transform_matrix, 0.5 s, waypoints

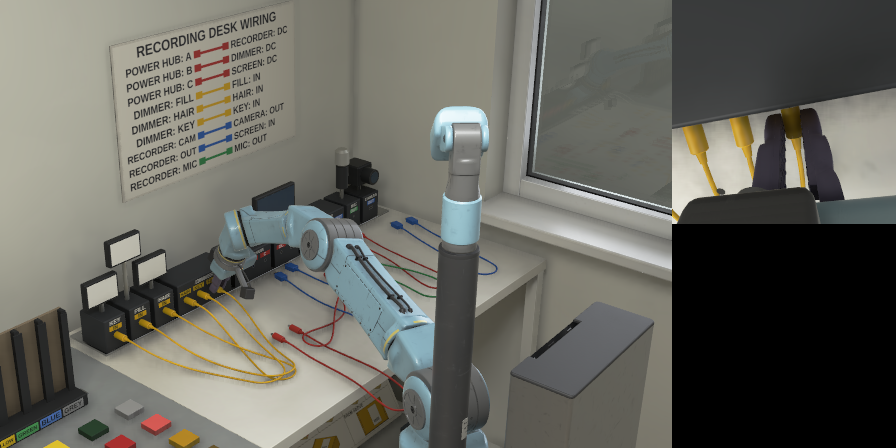R 817 -235 50, 48 -1 -88, -2 -100 0, 12. Base. Camera -699 1230 1155, 57 -71 -41, -78 -63 1
matrix: 0.879 -0.018 0.477 0.817 -0.017 -1.000 -0.007 -0.235 0.477 -0.002 -0.879 0.050; gripper: 0.012
base: 0.000 0.000 0.000

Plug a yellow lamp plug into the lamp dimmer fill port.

matrix: 0.873 -0.018 0.488 0.817 -0.016 -1.000 -0.009 -0.235 0.488 0.000 -0.873 0.050; gripper: 0.027
